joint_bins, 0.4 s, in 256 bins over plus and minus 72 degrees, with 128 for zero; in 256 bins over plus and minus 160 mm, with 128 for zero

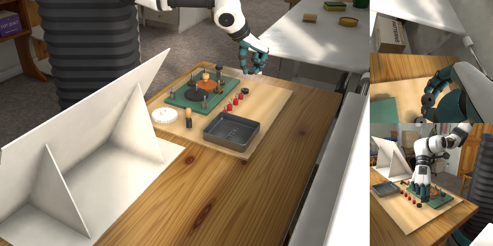R joints 26 25 63 41 -59 -32, 551 -410 78, 0 0 -100, 96 28 0, 17, tips 15 31 124, 24 64 125, 6 63 125, -10 43 56, -22 41 51. Torso joints 417. Base. Camera 305 -1421 550, 3 83 -56, 100 -3 1

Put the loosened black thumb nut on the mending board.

136 124 104 131 141 114 6 128 130 127 128 127 128 128 128 128 128 128 128 128 128 128 128 128 128 128
